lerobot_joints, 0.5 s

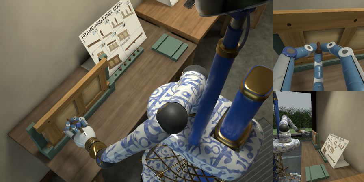R joints -107 59 -37 102 118 -54 82, 412 401 216, 95 -16 -25, -26 -85 -45, 7, tips 0 -12 146, 10 7 146, -10 5 146. Torso joints 580. Base. Camera -137 661 1242, 35 -45 -82, -79 -62 0
{"j1.pos": -107.0, "j2.pos": 58.9, "j3.pos": -37.0, "j4.pos": 101.7, "j5.pos": 117.9, "j6.pos": -54.0, "j7.pos": 81.7, "grip.pos": 5, "thumb_x.pos": 0.0, "thumb_y.pos": -11.8, "thumb_z.pos": 145.6, "index_x.pos": 10.5, "index_y.pos": 6.6, "index_z.pos": 145.9, "middle_x.pos": -9.6, "middle_y.pos": 5.4, "middle_z.pos": 145.8, "t1.pos": 579.8, "forward.pos": 0.0, "left.pos": 0.0, "turn_left.pos": 0.0}

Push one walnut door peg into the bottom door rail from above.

{"j1.pos": -107.7, "j2.pos": 64.5, "j3.pos": -37.8, "j4.pos": 98.5, "j5.pos": 100.9, "j6.pos": -58.0, "j7.pos": 94.4, "grip.pos": 8, "thumb_x.pos": 0.0, "thumb_y.pos": 7.2, "thumb_z.pos": 134.6, "index_x.pos": -13.5, "index_y.pos": -8.4, "index_z.pos": 127.9, "middle_x.pos": 15.3, "middle_y.pos": -7.8, "middle_z.pos": 127.8, "t1.pos": 580.3, "forward.pos": -0.1, "left.pos": 0.0, "turn_left.pos": 0.0}
